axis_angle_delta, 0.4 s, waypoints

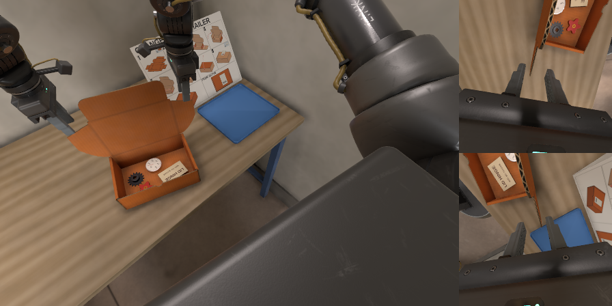R 626 -202 254, 1 9 -100, 99 -14 0, 35. L 671 111 254, -1 -9 -100, -99 14 0, 35. Base. Camera 111 -38 689, 49 -30 -82, -53 -85 0

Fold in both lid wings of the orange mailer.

right position: 0.0 0.0 -3.6; rotation: 0.14 0.64 0.76 0.1; gripper: 2.6
left position: 0.0 0.0 -3.6; gripper: 3.3
base: 0.1 0.0 0.0
